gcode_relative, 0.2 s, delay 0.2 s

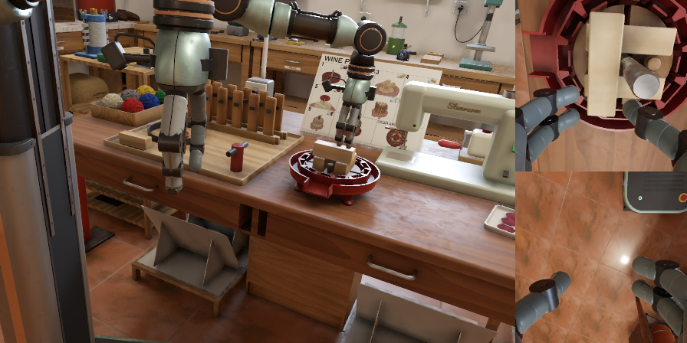R 246 -271 278, 0 -9 -100, -5 99 -9, 54, tips 0 -36 145, 12 35 146, -12 35 146. L 528 271 154, -2 0 -100, 39 92 0, 38, tips 0 28 145, 12 -27 147, -12 -27 147. Base. Camera 345 -690 470, -3 91 -41, 99 6 8

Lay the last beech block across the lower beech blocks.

T1 G91 G1 X0.0 Y0.0 Z0.0 A0.0 B0.0 C0.0 S55.0
T2 G91 G1 X-8.7 Y16.5 Z14.4 A-0.4 B-0.1 C2.8 S72.5
T2 M100 (thumb) 0.0 16.6 0.0
T2 M100 (index) 0.0 -17.0 0.0
T2 M100 (middle) 0.0 -17.0 0.0
